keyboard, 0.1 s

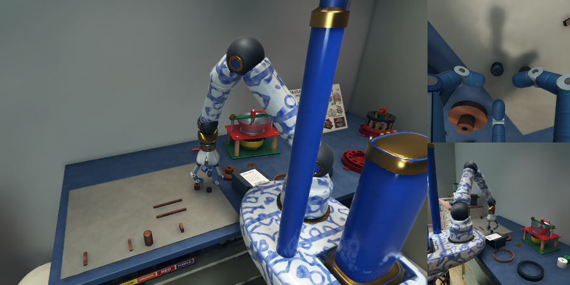R -22 626 859, 0 100 0, -79 0 61, 40, tips 0 -28 132, 24 14 133, -24 14 132. Base. Camera 686, 0 47 88, 100 0 0

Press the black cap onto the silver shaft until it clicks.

-
